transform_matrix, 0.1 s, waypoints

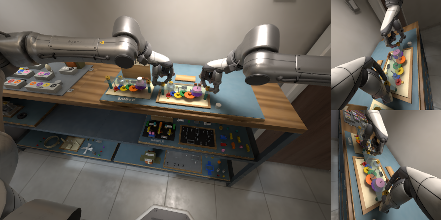R 597 -90 946, -1 -1 -100, 76 65 -2, 6, tips 17 36 122, 18 69 124, 6 47 80, -11 44 71. L 599 100 949, 0 0 -100, -65 76 0, 5, tips 17 -36 122, 19 -66 123, 7 -47 74, -11 -43 66. Base. Camera 134 12 1296, 67 11 -74, 16 -99 0
right matrix: -0.650 0.760 -0.009 0.597 0.760 0.650 -0.012 -0.090 -0.003 -0.015 -1.000 0.946; gripper: 0.006; thumb: 0.017 0.036 0.122; index: 0.018 0.069 0.124; middle: 0.006 0.047 0.080; ring: -0.011 0.044 0.071
left matrix: -0.761 -0.648 0.000 0.599 -0.648 0.761 0.001 0.100 0.000 0.001 -1.000 0.949; gripper: 0.005; thumb: 0.017 -0.036 0.122; index: 0.019 -0.066 0.123; middle: 0.007 -0.047 0.074; ring: -0.011 -0.043 0.066
base: 0.000 0.000 0.000

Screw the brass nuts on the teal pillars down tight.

right matrix: -0.764 0.645 0.001 0.599 0.645 0.764 0.002 -0.089 0.001 0.002 -1.000 0.948; gripper: 0.000; thumb: 0.020 0.062 0.109; index: 0.024 0.042 0.108; middle: 0.007 0.047 0.076; ring: -0.011 0.044 0.068
left matrix: -0.514 -0.858 -0.002 0.599 -0.858 0.514 0.000 0.101 0.000 0.002 -1.000 0.946; gripper: 0.004; thumb: 0.018 -0.039 0.121; index: 0.019 -0.064 0.122; middle: 0.007 -0.047 0.077; ring: -0.011 -0.043 0.068
